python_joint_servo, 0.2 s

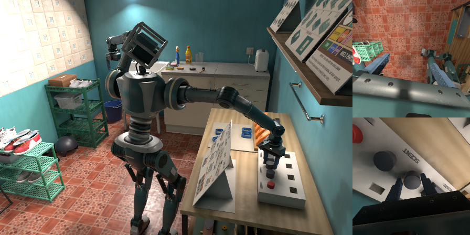R joints 53 113 -103 70 -55 53 148, 89 -736 85, 0 0 -100, 42 91 0, 49. L joints 147 -10 110 101 35 79 106, 314 475 412, 0 0 -100, 0 -100 0, 110. Torso joints 392. Base. Camera -1070 -838 870, 78 45 -43, 49 -87 -3
right.servo_j([0.932, 1.968, -1.805, 1.227, -0.954, 0.930, 2.588])
right.gripper.move(0.049)
left.servo_j([2.572, -0.183, 1.915, 1.766, 0.607, 1.370, 1.845])
left.gripper.move(0.110)
torso.move(0.392)
base.move(0.000, 0.000, 0.000)

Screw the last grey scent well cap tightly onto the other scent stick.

right.servo_j([0.963, 1.973, -1.815, 1.236, -0.985, 0.937, 2.274])
right.gripper.move(0.055)
